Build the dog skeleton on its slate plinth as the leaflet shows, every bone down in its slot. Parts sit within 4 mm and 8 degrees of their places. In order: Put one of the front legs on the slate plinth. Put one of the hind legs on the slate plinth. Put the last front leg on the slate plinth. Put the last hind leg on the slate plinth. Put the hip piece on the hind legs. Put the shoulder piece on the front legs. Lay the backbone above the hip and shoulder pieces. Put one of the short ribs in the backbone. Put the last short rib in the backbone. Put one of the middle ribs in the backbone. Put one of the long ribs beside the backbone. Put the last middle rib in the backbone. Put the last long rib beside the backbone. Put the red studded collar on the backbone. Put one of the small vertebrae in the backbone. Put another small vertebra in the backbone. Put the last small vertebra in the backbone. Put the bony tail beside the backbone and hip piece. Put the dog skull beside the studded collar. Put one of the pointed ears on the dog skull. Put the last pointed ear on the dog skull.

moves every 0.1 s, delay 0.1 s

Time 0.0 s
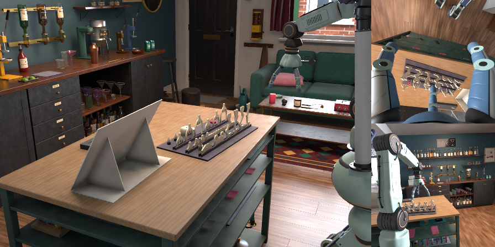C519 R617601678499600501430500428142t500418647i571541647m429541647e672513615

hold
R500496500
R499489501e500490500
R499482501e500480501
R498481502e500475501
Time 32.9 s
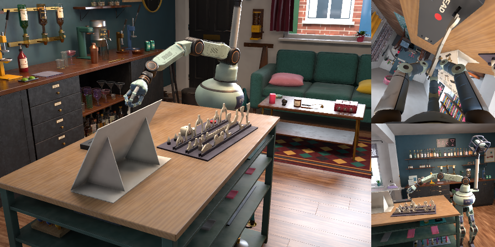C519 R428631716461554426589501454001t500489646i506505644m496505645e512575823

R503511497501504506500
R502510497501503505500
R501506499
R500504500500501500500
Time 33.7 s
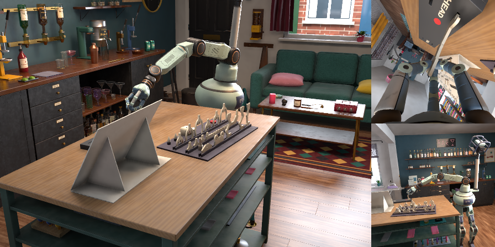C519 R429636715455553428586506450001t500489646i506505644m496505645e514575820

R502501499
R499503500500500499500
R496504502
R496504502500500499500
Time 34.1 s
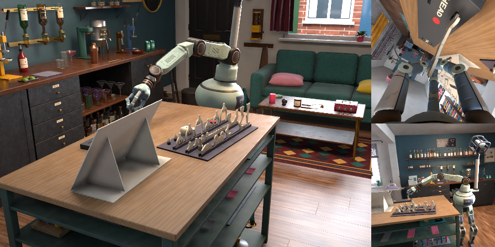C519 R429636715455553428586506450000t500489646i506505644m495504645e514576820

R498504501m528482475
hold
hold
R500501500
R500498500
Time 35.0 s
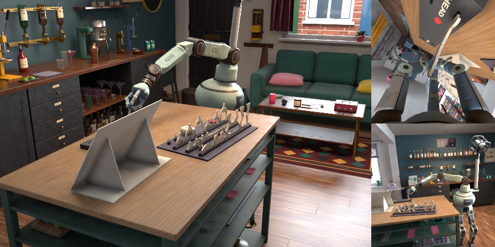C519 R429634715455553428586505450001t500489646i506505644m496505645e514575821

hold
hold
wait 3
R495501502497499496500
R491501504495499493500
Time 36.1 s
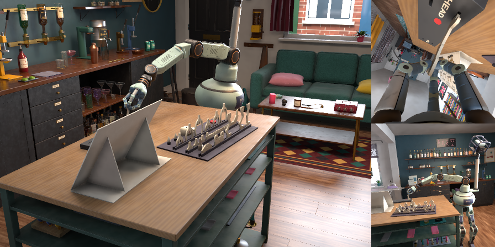C519 R426635716459553425587497451001t500489646i506505644m496505645e511578822

R499502501
R497501502
R497500502m527482474
R498501501
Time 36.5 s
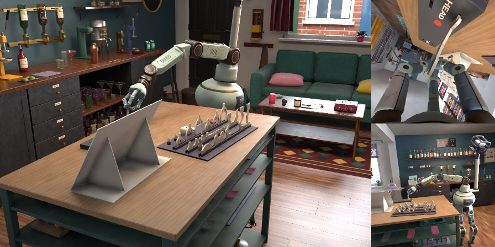C519 R426636717460553425587497451001t500489646i506505644m495505645e510579823

R501502499500500501500
R504503498501500502500
R504502498
hold
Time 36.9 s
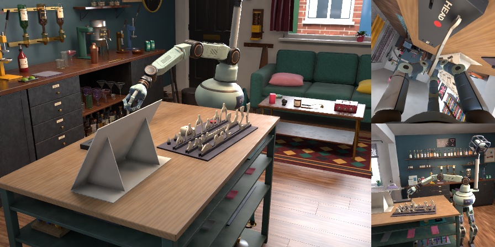C519 R427637717459553426587499451001t500489646i506505644m496505645e511579822

hold
hold
R501502500500500501500
R502504499501500502500
R503505498501500502500
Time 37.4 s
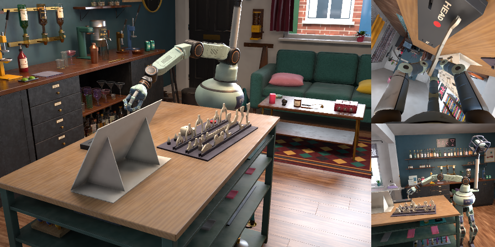C519 R427638717458552426587500451001t500489646i506505644m496505645e511579822

R503506498501500502500
R501505499
R500503500
hold
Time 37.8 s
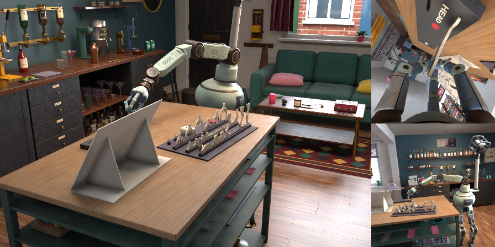C519 R428640716457552427587502451001t500489646i506505644m496505645e512579821

hold
Rt500513493i486491490m515490489
Rt500501500i499500500m501500500
Rt500498500i502501500m498501500
Rt500496500i503502500m497502500
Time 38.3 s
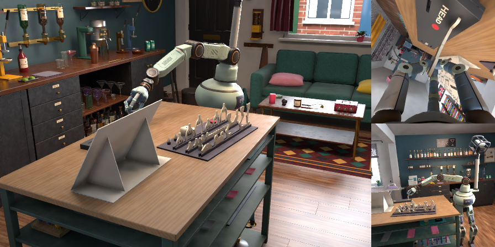C519 R428640716457552426587502451002t500488646i506505644m495505646e512579821

Rt500491499i508503500m490505499
Rt500490499i508504501m490504500
Rt500495500i508503502m491503501
hold
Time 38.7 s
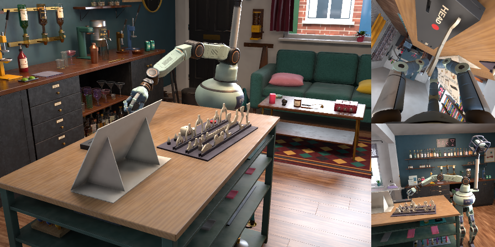C519 R428640716457552426587502451021t500478646i514509645m486510646e512579821

Ri503501501m497501501
hold
hold
Ri501500500
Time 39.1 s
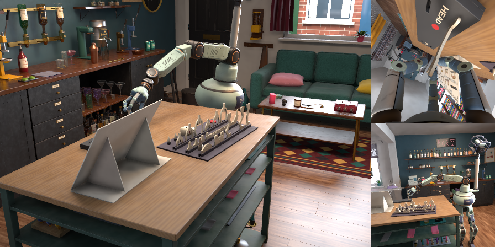C519 R428640716457552426587502451025t500479646i517510646m483510647e512579821

R500498500
R501494500
R501487500
R500479500
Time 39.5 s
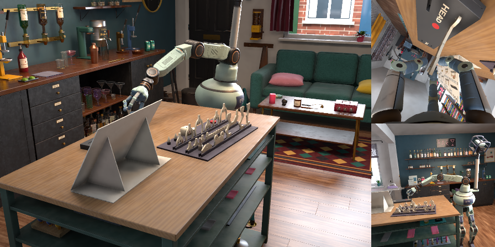C519 R428638716457552426587502451026t500479646i518510646m482511647e512577821

R502474500
R506473500501500499500
R517481499503499497500
R530492498505499495500
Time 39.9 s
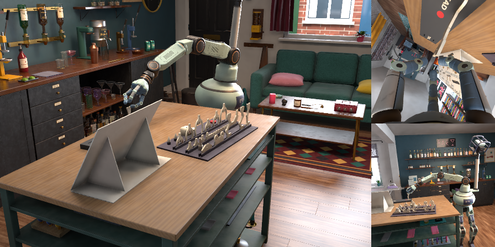C519 R430627716458553427587502451026t500479646i518510646m482511647e515569822

R541502497506499494500
R549508496507498493500
R553511496508498492500
R553513497509498492500
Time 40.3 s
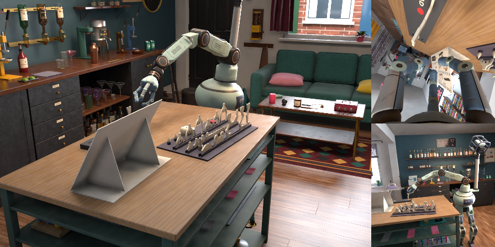C519 R446628714464562430588498453026t500479646i518510646m482511647e522561821

R554513496509498492500
R553512496509498492500
R554511496509498493500
R553509496508499494500
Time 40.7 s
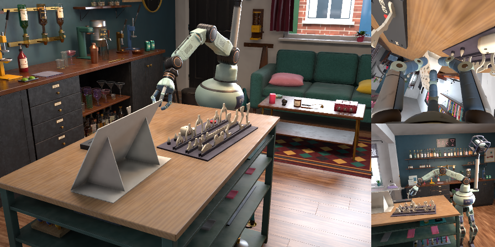C519 R469634713473574438589494454026t500479646i518510646m482511647e531555818

R553508495508499496500
R551505495507500497500
R552503494507500498500
R552500492506501500500
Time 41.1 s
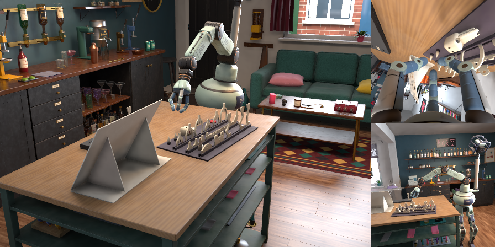C519 R495638711479583448589493454026t500479646i518510646m482511647e545551814

R550499490505501501500
R551497486504502502500
R549493482501503503500
R547490478498503505500
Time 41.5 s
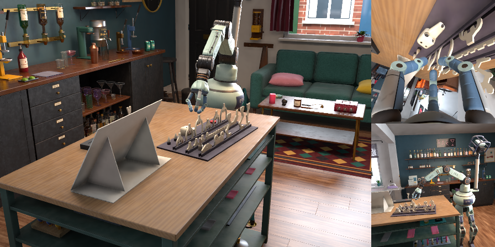C519 R514637707477585453588498452026t500479646i518510646m482511647e554551812

R545486475495503505500
R543484472493504505500
R541483470491504505500
R541483469491504505500
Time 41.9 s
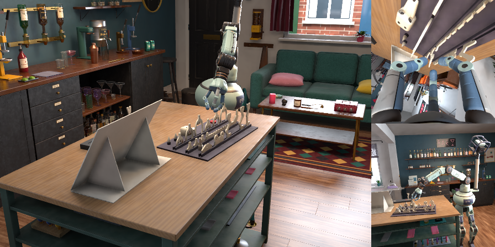C519 R536630694467579449585501447026t500479646i518510646m482511647e569555808

R536487473492504505500
R529494478493503504500
R519501486495502502500
R509505492497501501500
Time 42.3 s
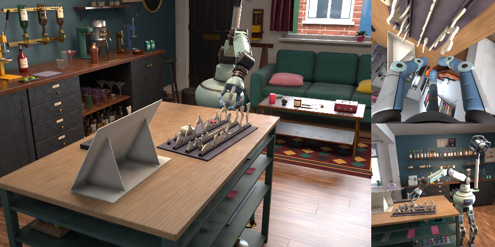C519 R550626684460571443582500443026t500479646i518510646m482511647e577563804

R503506497
hold
hold
hold
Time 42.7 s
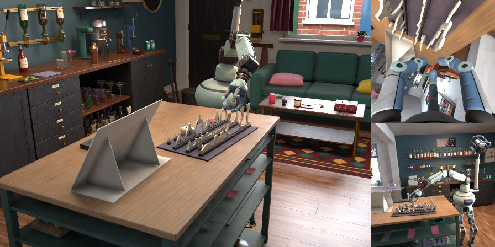C519 R551628682459570442582500442026t500479646i518510646m482511647e577564803

hold
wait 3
R500501504
R501504508
R501510509
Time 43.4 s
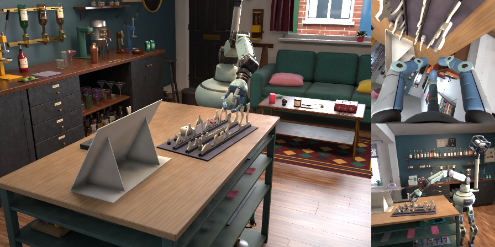C519 R551628683459570442582500442026t500479646i518510646m482511647e577563804

R501517506500499499500
R500522503
R500522501
R500517500
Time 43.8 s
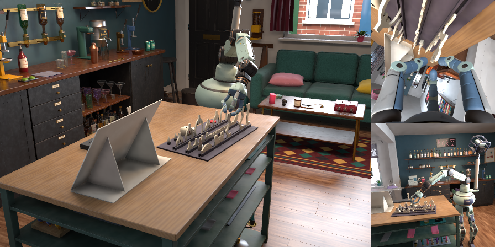C519 R552636686460571441582499443026t500479646i518510646m482511647e578563804

R500510500
R500504500
hold
hold
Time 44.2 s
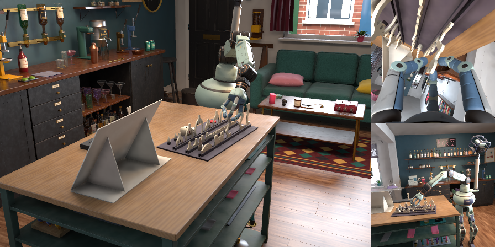C519 R552639686460571441582499443026t500479646i518510646m482511647e578564803

Rt500504500i496498500m504497500
hold
Rt500504500i496498500m505497500
Rt500504500i496498500m505497500
Rt500504500i496498500m505497500
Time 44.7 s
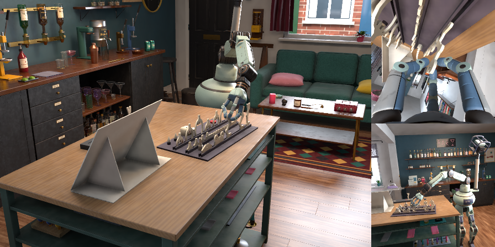C519 R552639686460571441582499443017t500483646i514508646m486508647e578564803

Rt500504500i496498500m505497500
Rt500504500i496498500m505497499
Rt500499500i496497500m501499499
Rt500499500i496497500
Ri495497500
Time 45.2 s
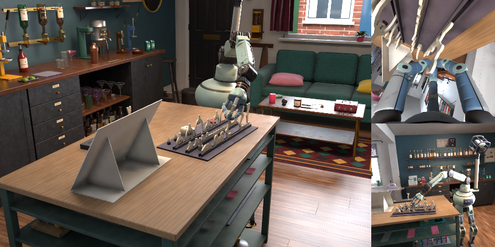C519 R552639686460571441582499443008t500486647i510506647m491506647e578564803

Ri495497500
Rt500506498i493496496m506496497
Rt500516492i482489486m518490488
Rt500525485i473484475m528484478
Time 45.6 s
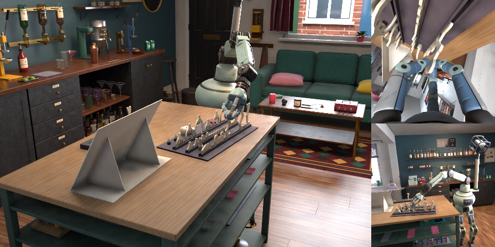C519 R552639686460571441582499443004t500486647i505504647m492504646e578564803

Rt500525484i472483473m528484475
R500496500t500525484m528484476
R500491500
R500483500
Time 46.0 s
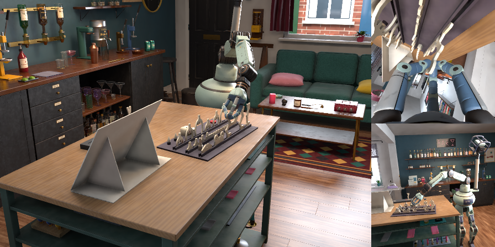C519 R552639686460571441582499443001t500488646i504504645m494504644e578564803

R499477501
R494475506500502500500
R487476513500503500500
R478480522500505500500
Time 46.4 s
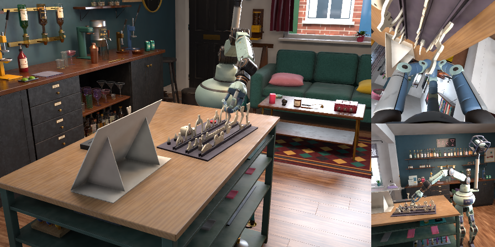C519 R550629687459570442581499442000t500488646i504504645m494504644e577556807

R470484529500507500500
R465486534500508500500
R464487536500508500500
R463487537501509500500
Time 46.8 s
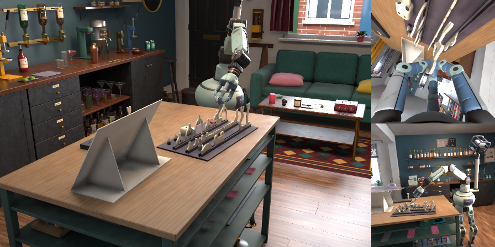C519 R537622700454570446575499434000t500488646i504504645m494504644e573543815

R463487537501509500500
R463487536501509500500
R463488536500509500500
R463488536500509501500
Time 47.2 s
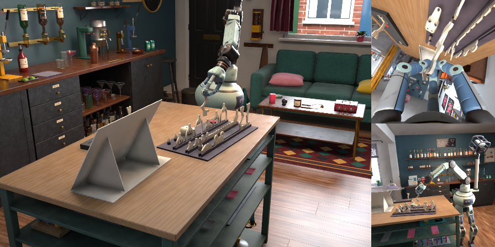C519 R521616717448571452566498425000t500488646i504504645m494504644e568533824

R462487537501509500500
R463487537501509500500
R463488537501509500500
R463490536500508500500
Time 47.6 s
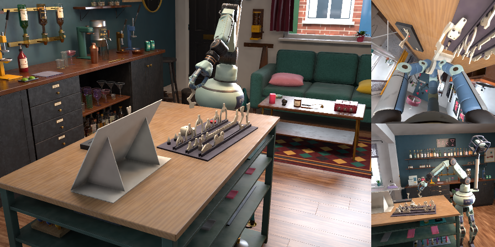C519 R504611733442570459556499417000t500488646i504504645m494504644e563525832

R463491536500508500500
R463492536501509500500
R463494536501509500500
R463495536500509500500
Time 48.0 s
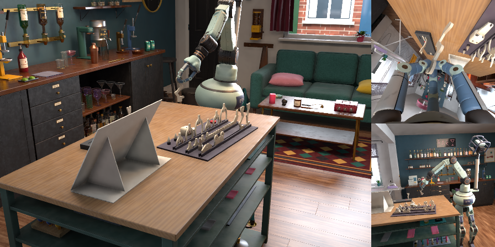C519 R490608747438571466547499412000t500488646i504504645m494504644e560522838

R463495536500509501500
R462495536500509501500
R463495536501509500500
R463495536501509500500
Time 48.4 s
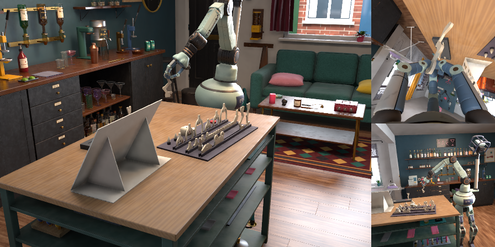C519 R472605765434571475534499406000t500488646i504504645m494504644e554519845

R463495536500508500500
R462495536500508500500
R462495537500509500500
R463495536501509500500
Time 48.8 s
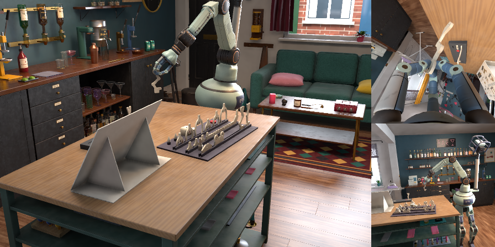C519 R455603781431571484522499402000t500488646i504504645m494504644e548518849

R463495536500509500500
R463495536500509501500
R463495536501509501500
R463495536501508500500
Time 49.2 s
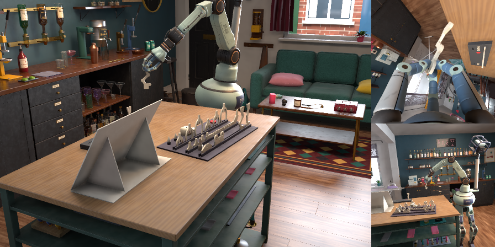C519 R441601796430571492510499401000t500488646i504504645m494504644e543518852

R463496536500508500500
R462497536500509500500
R462498536500509501500
R462500536500509501500
